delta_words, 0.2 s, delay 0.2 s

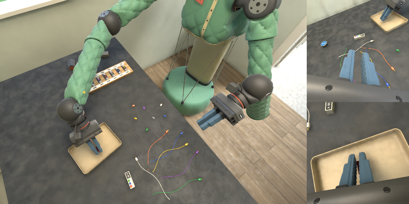R -212 708 182, 38 77 -51, -80 0 -59, 7. L 181 517 223, -78 44 -43, -22 45 86, 14. Camera 742, 2 86 51, 100 -3 0

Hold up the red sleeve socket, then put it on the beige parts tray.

R down 14 tipaway 0 close 7 L right 0
